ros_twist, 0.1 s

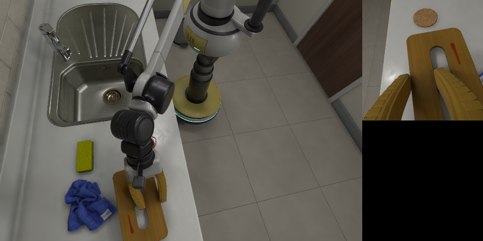R 803 437 988, 28 51 -81, 90 -44 3, 42. Camera 791 478 1585, -35 -26 -90, -72 69 8

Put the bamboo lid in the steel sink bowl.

twist: {linear: {x: 0.001, y: 0.000, z: 0.076}, angular: {x: 0.00, y: 0.00, z: 0.00}}
gripper: {position: 0.034}
